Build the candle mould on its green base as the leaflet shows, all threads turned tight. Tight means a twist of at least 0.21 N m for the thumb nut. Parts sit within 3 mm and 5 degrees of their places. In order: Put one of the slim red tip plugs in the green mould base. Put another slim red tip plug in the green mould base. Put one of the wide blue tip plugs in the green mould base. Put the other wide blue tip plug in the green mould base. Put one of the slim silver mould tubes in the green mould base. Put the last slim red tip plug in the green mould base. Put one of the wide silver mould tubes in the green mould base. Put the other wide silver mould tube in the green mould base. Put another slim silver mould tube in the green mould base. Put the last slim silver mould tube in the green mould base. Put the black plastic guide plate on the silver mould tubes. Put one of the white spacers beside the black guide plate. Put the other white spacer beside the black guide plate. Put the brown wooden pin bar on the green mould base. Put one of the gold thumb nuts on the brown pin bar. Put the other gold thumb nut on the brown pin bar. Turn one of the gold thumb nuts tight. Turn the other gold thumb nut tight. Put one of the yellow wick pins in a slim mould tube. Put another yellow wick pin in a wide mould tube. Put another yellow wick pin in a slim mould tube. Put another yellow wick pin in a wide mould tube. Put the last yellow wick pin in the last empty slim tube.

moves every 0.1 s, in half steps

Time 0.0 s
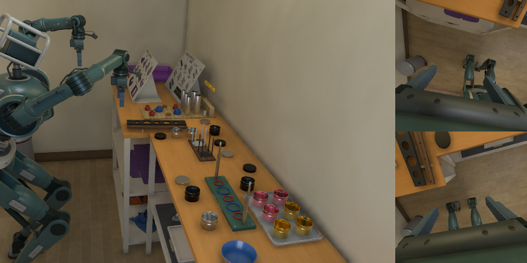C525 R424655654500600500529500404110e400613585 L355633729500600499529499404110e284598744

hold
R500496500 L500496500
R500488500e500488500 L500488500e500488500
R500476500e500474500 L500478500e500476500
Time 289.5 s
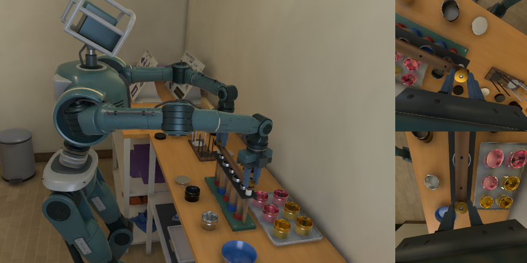C525 R564662508501600500591499542028e500593470 L543663579499600500460500592028e495609636

R498498501502608499500 L499500498499608503500
R498498501502608499500e499482509 L499500498499610503500e499498498
R498498501502608499500 L499500498498608501500
R498498501502600499500 L499500498498600501500
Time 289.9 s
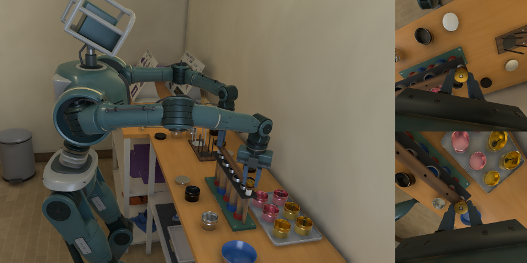C525 R564662508500600500592500461028e500590471 L543663579499600500540500591028e495609636

R498498501502562499500 L497500499498562501500
L497500499498522501500
R498498501500504500500
hold
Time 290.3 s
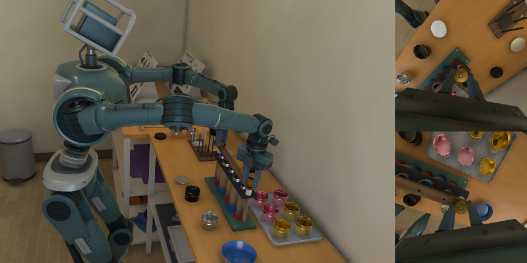C525 R564662508500600501578500437028e500589472 L543663579500600500564500577028e495610636

hold
R498498501500498500511 L499500498499500503511
hold
L498500501
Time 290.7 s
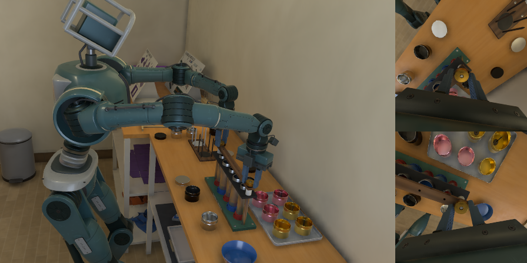C525 R563662508500600501578500438038e500589472 L543663579499600500564501577039e495610636

hold
R500502500500494500500 L501500502500492500500
R500500500500458500500e499502498 L502500499501456497500e500494500
R500500500500418500500 L500500500501418497500
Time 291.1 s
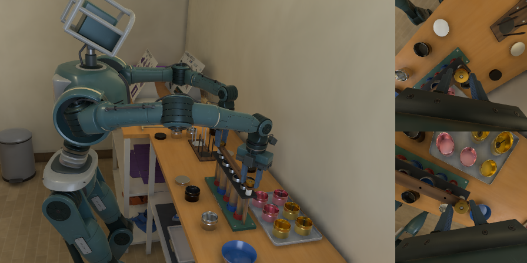C525 R563662508500600501586500449039e500589472 L543663579499600500552500585039e495609636

R500500500500400500500 L500498500500400500500
R500500500498398501500 L501500502500396500500e500496500
R502500499498396501500 L500500500502396499500
R499500498500396500500 L500498500501398497500
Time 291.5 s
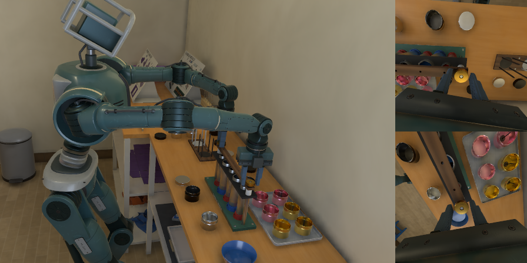C525 R564662508500600500597500524039e500592470 L543663579499600500478500598039e495609636

R499500498500396500500 L500500500501398497500
R500500500499398498500 L500500500502398499500e498494501
R501500502498398501500 L500500500500396500500
R500500500498398501500e502504499 L500500500500398500500
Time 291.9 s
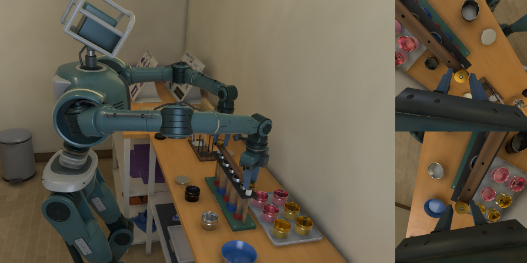C525 R563662508500600501551499586039e500595469 L543663579499600500415499553039e495609636

R500500500500398500500 L500500500502398499500
R500500500500398500500 L500500500502398499500
R500502500500398500500 L500500500502398499500
R500500500498398501500 L500500500501396497500e500494500
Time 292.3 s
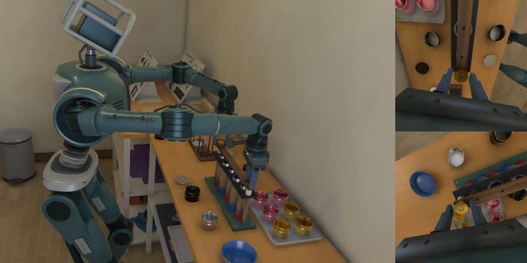C525 R563662508501600501476499597039e500597468 L543662579499600500403499478039e495609636

R500498500498398501500 L500500500501398497500
R500500500500396500500 L500500500500396500500
R500502500500396500500 L500500500500396500500e501498497
R500500500500398500500 L500500500501398497500
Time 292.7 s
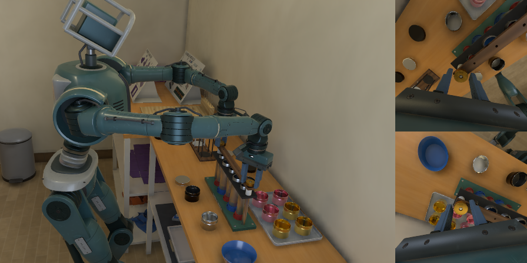C525 R563662508500600501414500551039e500599467 L543663579499600500447499415039e495608636

R500498500498398501500 L500498500501398497500
R500500500498398501500e500500500 L500500500500398500500e497494499
R500500500500396500500 L500500500500396500500
R500500500500398500500 L500500500501398497500
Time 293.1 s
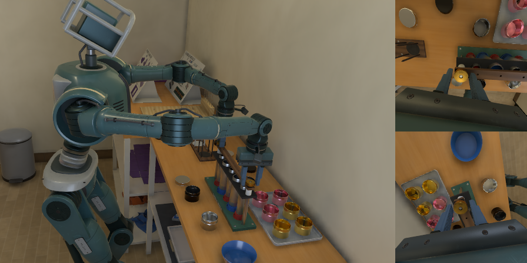C525 R564662508501600501403501476039e501599467 L543662579499600500523500403039e495607636

R500500500498398501500 L500500500501398497500
R500500500498398501500 L500500500500398500500e501494497
R501500502500396500500 L500500500500396500500
R500500500500398500500 L500498500501398497500
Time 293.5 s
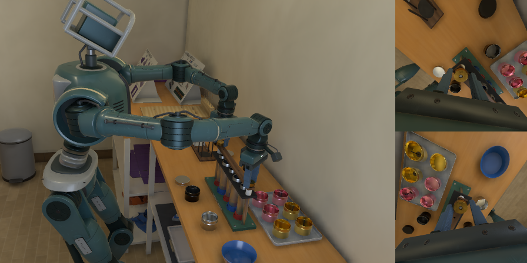C525 R564662508501600501449501414039e501601466 L543662579499600500585501448039e495606636

R500500500498398501500 L500500500501398497500
R500500500498404501500 L500500500500404500500e501494497
R500500500500440500500 L500500500500440500500
hold
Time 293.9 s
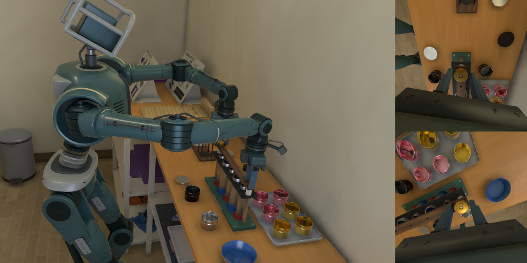C525 R564662508501600501511501401039e501602466 L543662579499600500600501510039e495606636

R500500500
R501500502500500500461 L501500502500500500461
hold
R500500500 L500500500
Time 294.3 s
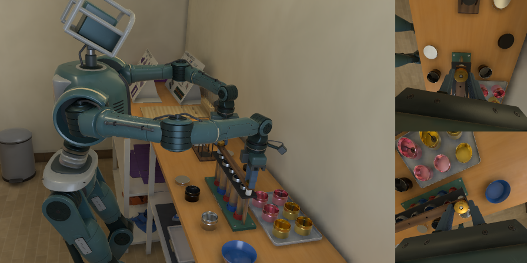C525 R564662508501600501513501401031e501603466 L543662579499600500599501511030e495606636

hold
R500500500500508500500 L500500500500508500500
R500500500500546500500 L500500500500546500500
R500500500500588500500e499488503 L500500500500588500500
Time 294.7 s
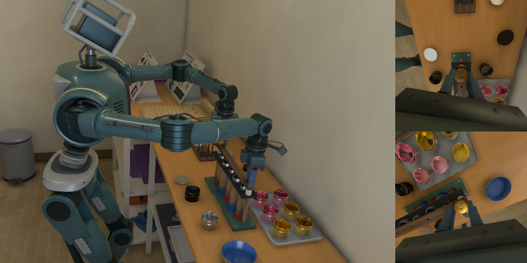C525 R564662508501600501497501400029e501602466 L543662579499600500600501495029e495606636

R500500500500604500500 L500500500499604503500
R499500498502608499500 L500500500499606503500
R499500498502608499500 L500500500499608503500e500502500
R499500498502608499500 L500500500499608503500
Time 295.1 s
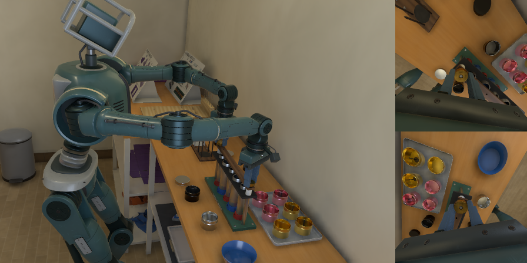C525 R564662508500600500425501434029e501600467 L543662579499600500565500424029e495607636

R499500498502608499500 L500500500501608502500
R499500498502608499500 L500500500500608500500e500502500
R499500496502608499500 L500500500501608502500
R499500496502608499500e497488499 L500500500499608503500
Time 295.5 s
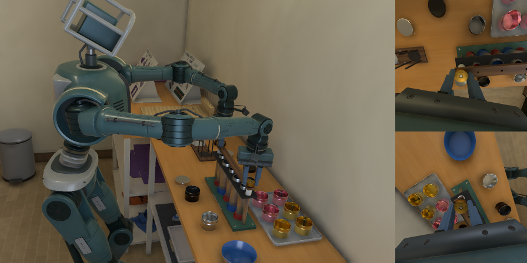C525 R564662508500600501400500510029e501600467 L543662579499600500488500401029e495608636

R497500497500608500500 L500500500499608503500e501498497
R497500497500608500500 L500500500498608501500
R497500497500608500500 L500500500498608501500
R495500497500610500500 L502500499498608501500
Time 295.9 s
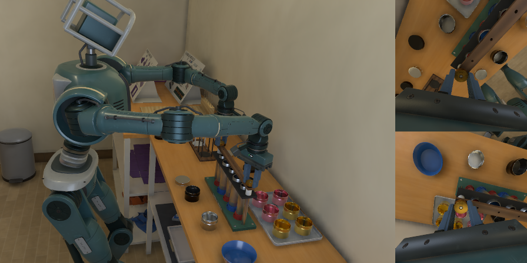C525 R564662508501600501440500580029e501597468 L543662579499600500419500441029e495608636

R495500497501608502500 L502500499499608503500e498500501
R495500497501608502500e499490504 L502500499499608503500
R495500497501610502500 L502500499499610503500
R496500499503608501500 L500500500499608503500
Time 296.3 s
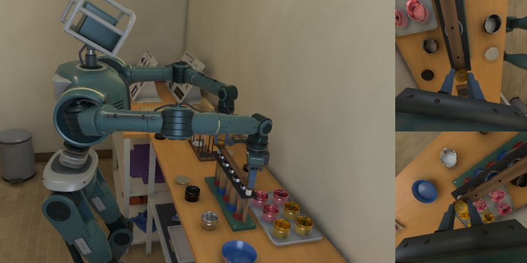C525 R564662508501600500518499598029e500595468 L543663579499600500402499520029e495608636

R496500499503608501500 L499500498499608503500
R496500499503608501500 L499500498499608503500e501502497
R496500499503608501500 L499500498499608503500
R496500501502608499500 L499500498499608503500
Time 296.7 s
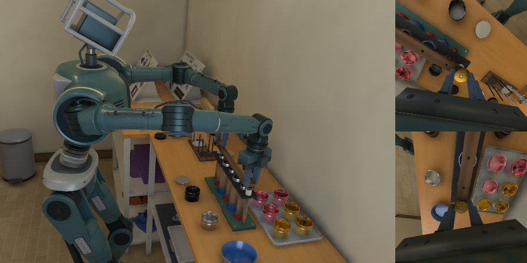C525 R564662508501600500585499553029e500594469 L543663579499600500448499585029e495609636

R496500501502608499500e498484507 L499500498498610501500e497498497
R496500501502608499500 L499500498498610501500
R496500501502608499500 L499500498498608501500
R497500499502602499500 L499500498501602502500
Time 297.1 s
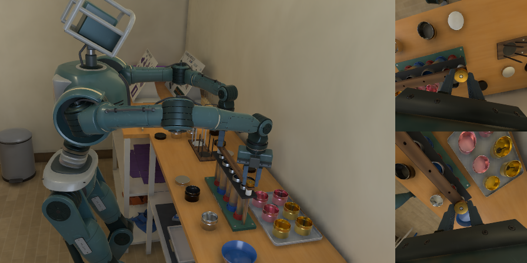C525 R564662508501600500597499475029e500591471 L543663579499600500526501596029e495609636

R497500499502564499500 L499500498500566500500
R498500501500524500500 L499500498500524500500
L499500498500506500500
hold
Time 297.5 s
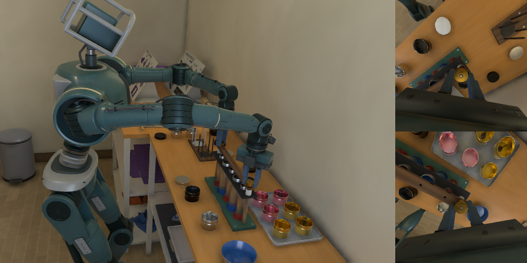C525 R564662508501600500586499449029e500590471 L543663579499600500553500585029e495610636

R498500501500504500500 L499500498500504500500
R498500501500514500500 L499500498500514500500
R498500501502524499500 L497500499500522500500e500494500
R498500501502518499500 L498500501498518501500
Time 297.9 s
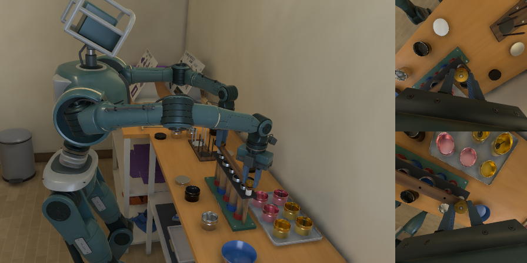C525 R564662508501600501581499442029e500590471 L543663579499600500560500580029e495609636

R497500499501508502500
hold
L499500498500500500500
R498500501500502500513 L499500498500500500513
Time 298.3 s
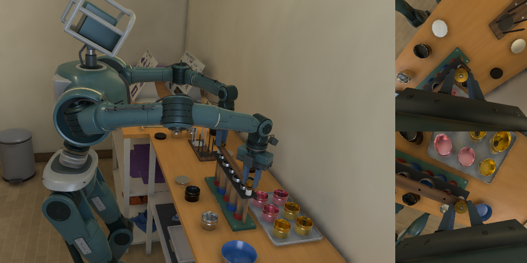C525 R564662508501600501579500439029e500590471 L543663579499600500562501578029e495609636

hold
R498498501500500500500
hold
R500500500500492500500 L501500502500494500500
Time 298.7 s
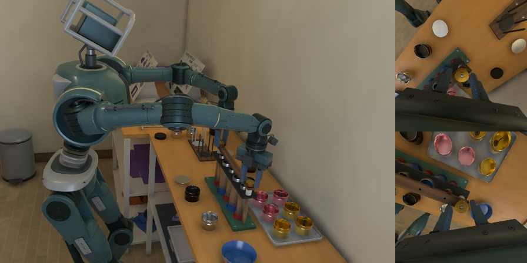C525 R563662508501600501579500439042e500589471 L543663578499600500563501578042e495609636

R500500500500454500500 L501498502500470500500
R500498500498414501500 L501496502502446499500
R502496499498398501500 L500496500502436499500
R502496499500394500500 L500496500500432500500e501492497
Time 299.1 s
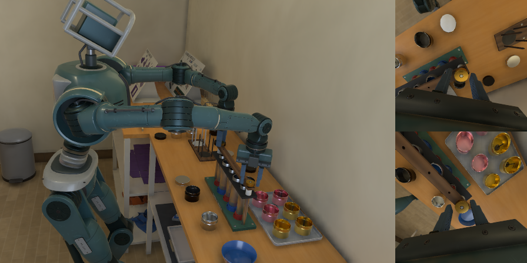C525 R563662508501600501599499488042e500591470 L543662579499600500532500595042e495609636

R499496498500392500500 L500496500500432500500
R500496500498392501500 L500494500501432497500
R500496500498394501500e500500500 L500496500502432499500
R500496500500394500500 L500498500500434500500
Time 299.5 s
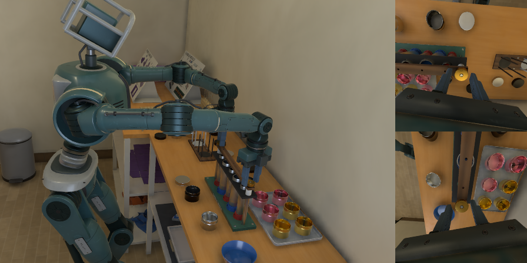C525 R563661508500600501576499565042e500593469 L543661579499600500480500598042e495608636

R500496500500392500500 L500498500500434500500
R500498500498392501500 L500496500500432500500
R500496500498392501500 L500496500502432499500e498490501
R500494500500394500500 L500496500502432499500
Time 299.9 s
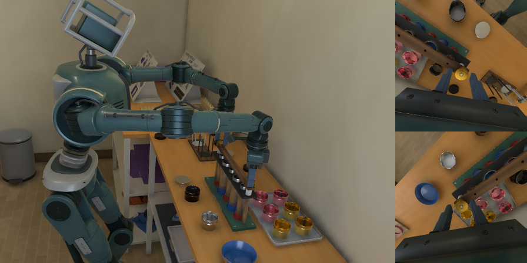C525 R563660508500600500504500600042e500595468 L543660579499600500435499576042e495607636

R500496500500394500500 L499494498501432497500
R500496500500392500500 L500494500499432498500
R500496500500392500500 L501496502500432500500
R500496500498392501500e497500497 L500498500500432500500
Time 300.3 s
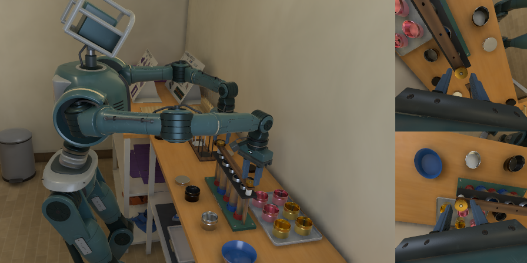C525 R563659508500600501430500571042e500597467 L543659579499600500406499533042e495607636

R500498500498392501500 L499496498502432499500
R500496500500392500500 L500496500502432499500
R500496500500394500500 L501496502500432500500e500492500
R500496500500394500500 L500496500500434500500
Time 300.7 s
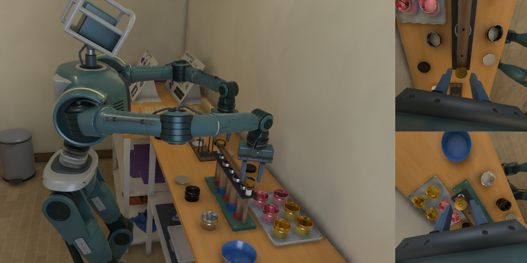C525 R563658508501600501400501497042e500598467 L543658579499600500402499482042e495606636

R500496500498392501500 L500496500501432497500
R500496500498392501500 L500496500502432499500
R500496500500394500500 L500496500500432500500
R500496500500394500500 L500496500500434500500e497492503
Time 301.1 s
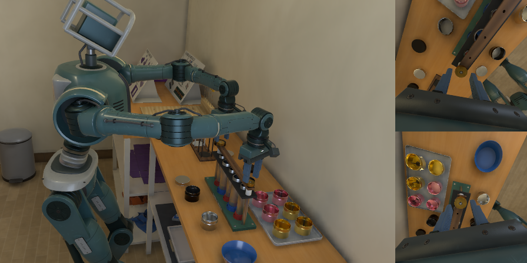C525 R563657508501600501434501425042e500599466 L543657579499600500424499435042e495606636

R500498500498394501500 L500498500500434500500
R500496500498400501500e498496501 L499496504501436497483
R500488500500438500500 L497496530501456496500
R500482500 L495498561500478494500
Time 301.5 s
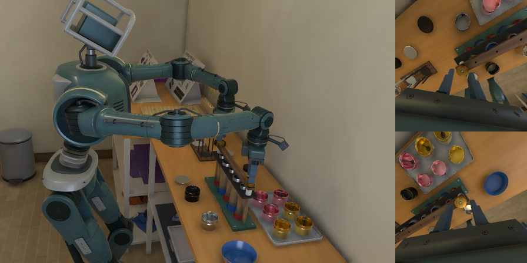C525 R563656508501600501496501400042e500599466 L543657581500600500459500409028e494604638

R499488503 L493498587499486490500
L491498602500486487500e453496587
R500498500 L489498609500484487500e446496585
L489498609501484489500e438498581
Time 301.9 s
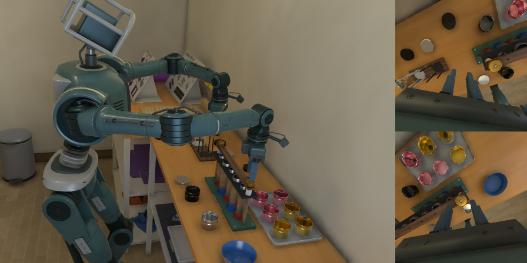C525 R563654508501600501497501400042e500598466 L541656603509600501471503404025e484604657

L489498609501484489500
L492498610500484487500
R500500500 L491498608500484487500
L491498608501484489500
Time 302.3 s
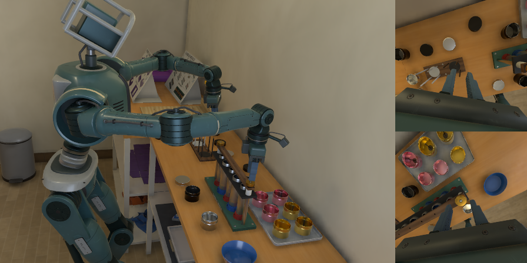C525 R563654508501600501496501400042e500598466 L539656627518598502483506402025e469605672

L490498611501482489500
L489498609500482487500e432504541
L490498611500484487500e435500534
L491498608501484489500
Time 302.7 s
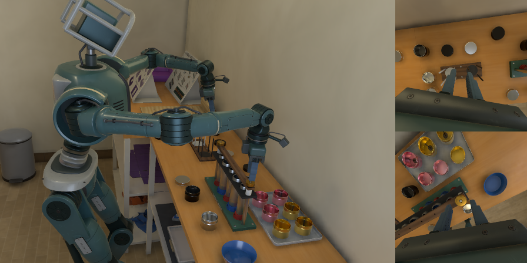C525 R563654508501600501496501400042e500598466 L536655652527596505497506400025e454607681

L491496608500484487500
L491496608500484487500
L490498611502482487500
L492498610502482487500
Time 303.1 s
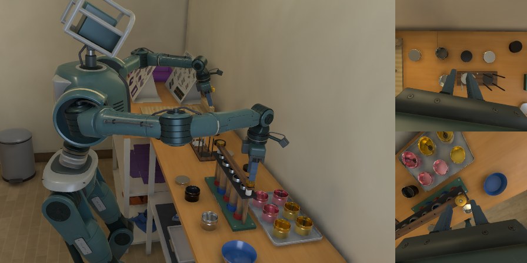C525 R563654508501600501496501400042e500598466 L534655677535593510511506401025e441609686

L490498611501484489500
L489496609501484489500
L490496611500482487500
L490498611500482487500
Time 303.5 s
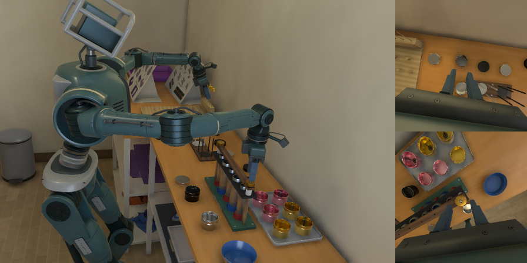C525 R563654508501600501496501400042e500598466 L531654702542590515524505403025e434610687

L490496611502484487500e485498501
L491496608502484487500e494496500
L489496609500482487500e506498498
L491498606500484487500e512500498
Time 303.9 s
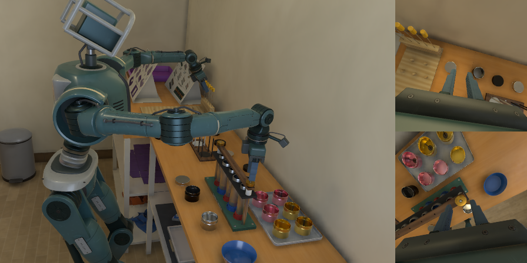C525 R563654508501600501496501400042e500598466 L529653726548585521537502407025e433610687

L493496593501486489500
L493496574501488491500
L497498541
L500500513502498499500
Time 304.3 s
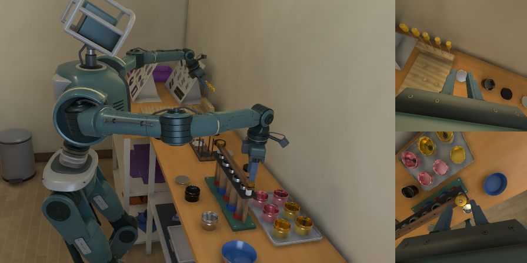C525 R563654508501600501496501400042e500598466 L527653742551582525544500410025e437610687

hold
hold
B500501500
B498505497
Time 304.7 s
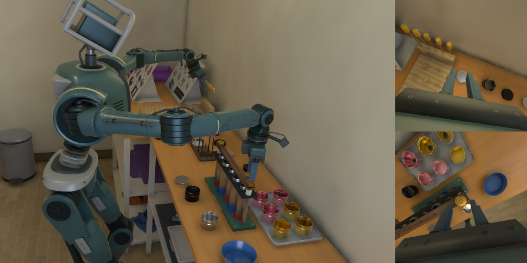C525 R563654508501600501496501400042e500598466 L527653743551582526545500411025e437610687

B496512493
B495518491
B495517491
B496511494
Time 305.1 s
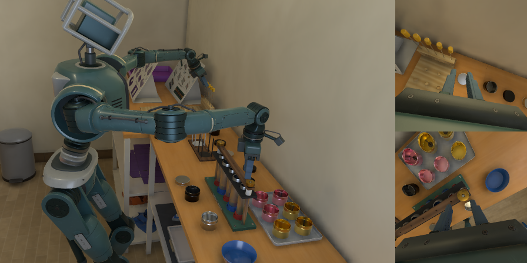C525 R560654511501600501494501400042e496598471 L529653747552582525543500410025e438610692

L501498496 B498506497
B498508496
B495514492
B494517490
